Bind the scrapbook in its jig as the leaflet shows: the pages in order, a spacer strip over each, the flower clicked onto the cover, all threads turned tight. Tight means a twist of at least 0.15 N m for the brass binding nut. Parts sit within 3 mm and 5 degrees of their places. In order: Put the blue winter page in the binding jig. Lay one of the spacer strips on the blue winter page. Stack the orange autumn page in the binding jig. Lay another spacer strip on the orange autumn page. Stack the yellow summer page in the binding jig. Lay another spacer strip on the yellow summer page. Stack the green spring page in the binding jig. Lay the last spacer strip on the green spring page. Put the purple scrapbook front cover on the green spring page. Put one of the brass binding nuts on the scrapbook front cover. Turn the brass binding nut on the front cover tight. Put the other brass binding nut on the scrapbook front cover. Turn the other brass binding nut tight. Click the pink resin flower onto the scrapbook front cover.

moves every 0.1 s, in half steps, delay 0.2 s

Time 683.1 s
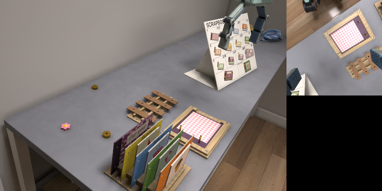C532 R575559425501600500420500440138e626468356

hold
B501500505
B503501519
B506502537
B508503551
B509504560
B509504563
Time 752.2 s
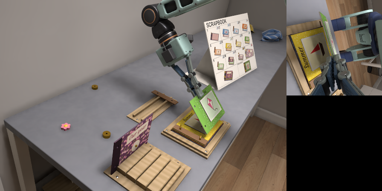C532 R553601421559568457556427461001e576510403

R501514498
hold
hold
hold
R500498500500500500510
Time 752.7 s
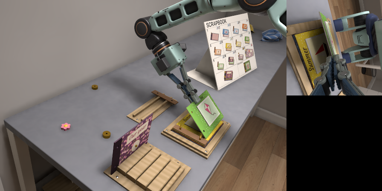C532 R552607422563564456553423463001e571521406

R502496499500500500509
hold
R500500500
hold
R498504501500500500508
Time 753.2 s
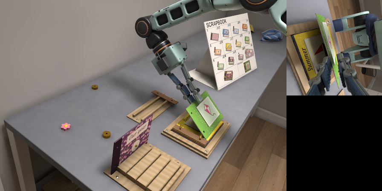C532 R552606422562564456553423463015e571520406

R493516504
R487532509500500500516
R487540511
R489542509500500500505
R492540506
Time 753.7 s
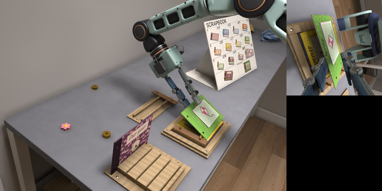C532 R550612423562564456553423463031e569527407

R495536503502500501505
R499522502509500511500
R502506501516500523506
R505496497519500528500
R503496497519500528509
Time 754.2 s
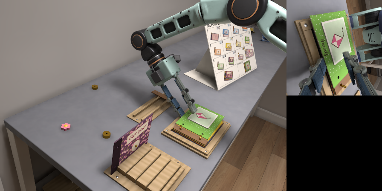C532 R549620424559569458556428460043e568530408

R504496495520500526500
R505494495520500526511
R510494494517500528500
R515492492517500528510
R518490488518500526500
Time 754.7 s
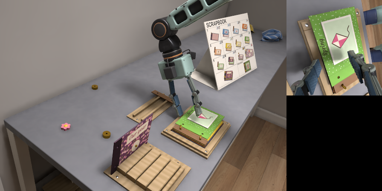C532 R551619423539588473572453449064e580506402

R519490485518500526509
R521490485520502526500
R523488486518502526509
R523488486518500526500
R520490487516500525500
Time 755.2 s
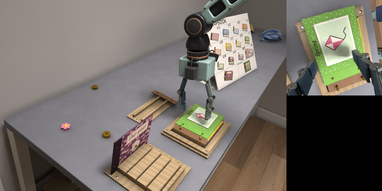C532 R556616419514599490580483443081e595487391

R513494491510500515500
hold
hold
hold
hold
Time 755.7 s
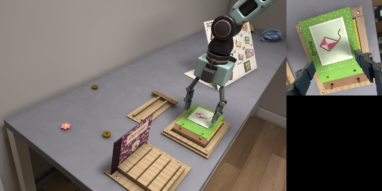C532 R559615417500600500582500442086e605478381

R501518496500498500500
R504534495
R503534497
R501526498
R501514498
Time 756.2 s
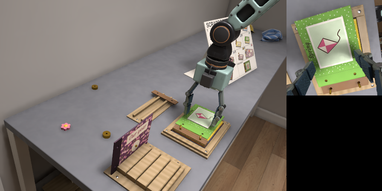C532 R560620416500600500582500443086e602480384

hold
R500502500500500500490
R500502500500500500490
R500502500500500500490
R500504500500500500490
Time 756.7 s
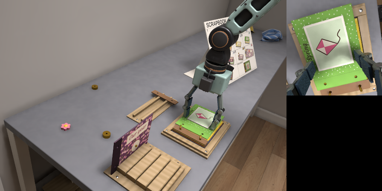C532 R560622416500600500582500443085e601481385

R500506500500500500490
hold
hold
hold
hold
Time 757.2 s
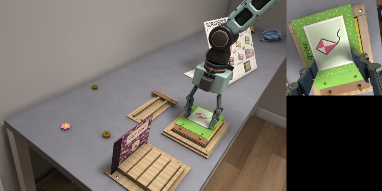C532 R560621416501600500582500443075e601481385

hold
R502496501
R502484499
R503474497500502500500
R505474495
R503486497
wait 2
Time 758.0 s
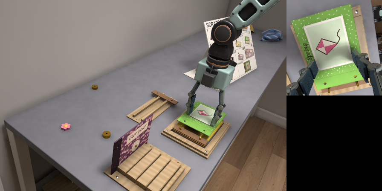C532 R561617415501600500582500442075e604478382

hold
hold
R490498485
R480498469500502500500
R481500472
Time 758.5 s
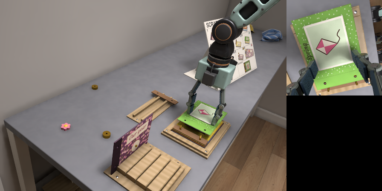C532 R560616415501600500582499442075e604478382

R488502484
R495506495
R498508499
R500508500
R500508500
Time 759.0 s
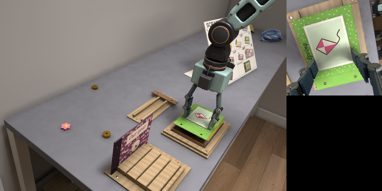C532 R557617410501600500581499442075e602478380

hold
hold
hold
R500510500
R500520500
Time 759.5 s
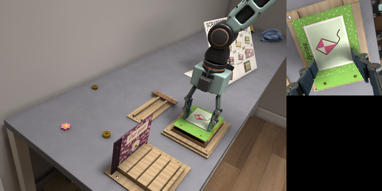C532 R557618410501600500581500442075e601479381

R500514500
R500504500500500500511
hold
hold
hold
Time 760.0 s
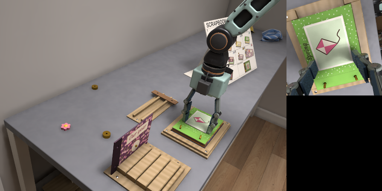C532 R557621410501600500581499442077e600480382

hold
hold
R495478509
R487460523500500500510
R474470549
R463490571500502500516
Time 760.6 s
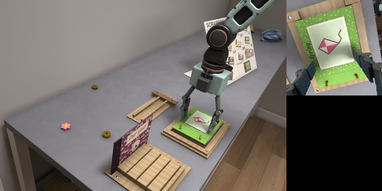C532 R556617412500600500581500442088e602479381

R458502582500504500500
R456502583500504500510
R453504585
R456508583501502502510
R456508583501504502500
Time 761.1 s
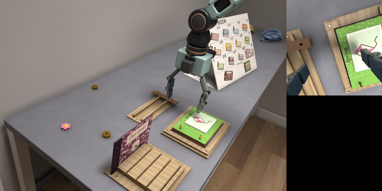C532 R544616434501600499580499440112e596488393

R459508580501504502508
R465512567
R473512551502502501500
R484508529
hold
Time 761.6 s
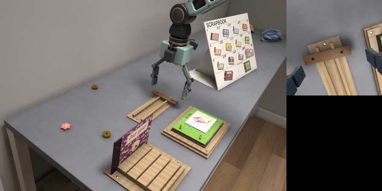C532 R535618452500600499578499438125e590499403

hold
hold
hold
R500520500500502500500
R501538498
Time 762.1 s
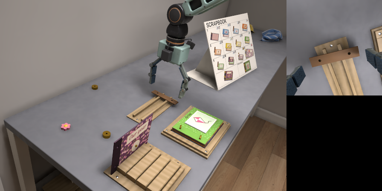C532 R534619455500600500578500437125e589502405

R501542498500502500500
R500532500
R500518500
hold
hold
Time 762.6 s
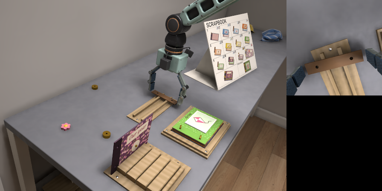C532 R534628455500600500577500436125e587506407

R500498500500500500480
hold
R500500500
hold
hold
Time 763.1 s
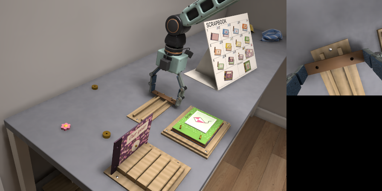C532 R534627454500600500577500436115e587506407

hold
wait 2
R504476493
R510452480
R520456452500498500500e517446461
R532480424500496500500e517444453
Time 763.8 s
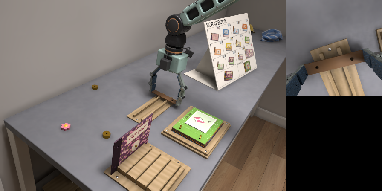C532 R534626454500600500577500436114e587504406

R537490413500496500500
R540490409498496499500
R538492409499496498500
R538496409499496498500
R539498407498496499500
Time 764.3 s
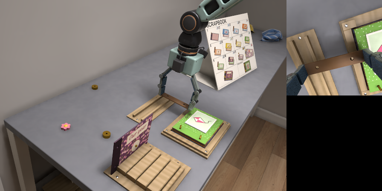C532 R542619434499600501579501439114e594489394

R540500409496496499500
R534502424
R524504442499498498500
R513504468
R505502491
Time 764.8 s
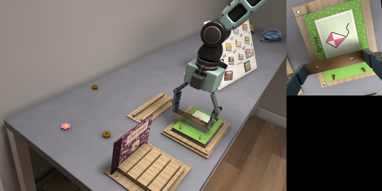C532 R552618410500600500581500441114e599479381

R500500500
hold
hold
R488504482
R476508466
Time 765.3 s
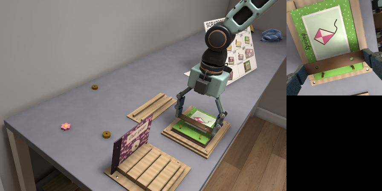C532 R554619406500600500581499442114e599478379

R478508469
R486506482499500502500
R496506493
R499506498
R500508500
